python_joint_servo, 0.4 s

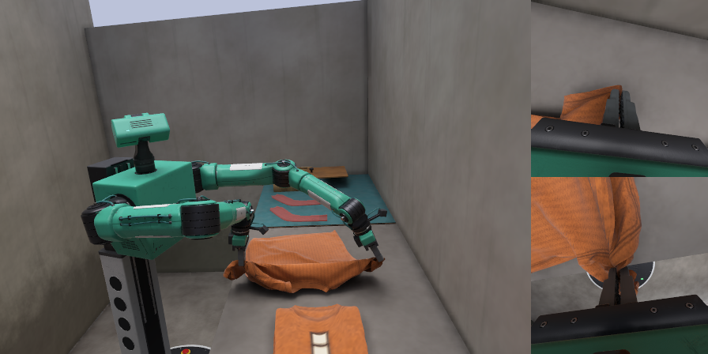R joints 100 5 -107 113 97 -72 85, 381 70 134, -7 -3 -100, 32 -95 0, 4. L joints 91 22 -105 54 -104 62 -121, 863 237 137, 43 15 -89, 33 -94 0, 4. Torso joints 637. Base. Camera 1049 -1055 840, -41 87 -28, 91 41 -8
right.servo_j([1.742, 0.096, -1.867, 1.969, 1.701, -1.254, 1.490])
right.gripper.move(0.004)
left.servo_j([1.586, 0.376, -1.839, 0.950, -1.822, 1.089, -2.109])
left.gripper.move(0.004)
torso.move(0.637)
base.move(0.000, 0.000, 0.000)

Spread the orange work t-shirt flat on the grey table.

right.servo_j([1.740, 0.161, -1.901, 1.997, 1.687, -1.235, 1.448])
right.gripper.move(0.000)
left.servo_j([1.557, 0.291, -1.846, 0.841, -1.853, 1.045, -2.103])
left.gripper.move(0.003)
